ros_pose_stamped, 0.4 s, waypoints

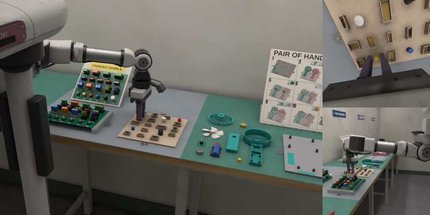R 747 -210 822, -1 0 -100, -100 4 1, 22. Camera -449 -550 1427, 89 19 -41, 23 -97 5
pose: {position: {x: 0.7469, y: -0.2096, z: 0.8223}, orientation: {x: 0.691, y: -0.723, z: -0.003, w: 0.001}}
gripper: {position: 0.0217}

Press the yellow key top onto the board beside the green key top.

pose: {position: {x: 0.7472, y: -0.2093, z: 0.8232}, orientation: {x: 0.691, y: -0.723, z: -0.004, w: -0.004}}
gripper: {position: 0.0000}
